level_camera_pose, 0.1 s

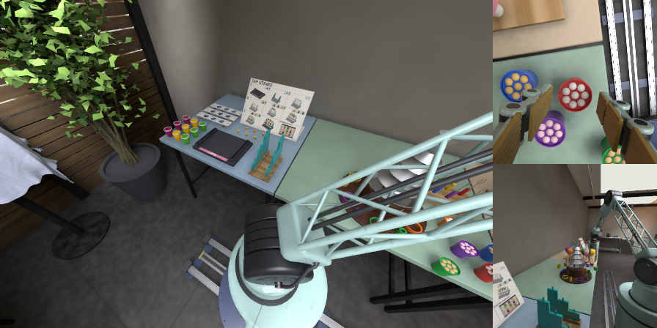R 811 596 114, 0 100 0, -74 0 -67, 67. Base. Camera 1443, 0 73 68, 100 0 0
R703649279500600500426500433067 B500500500

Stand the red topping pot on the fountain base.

R703651279500600500426500433067
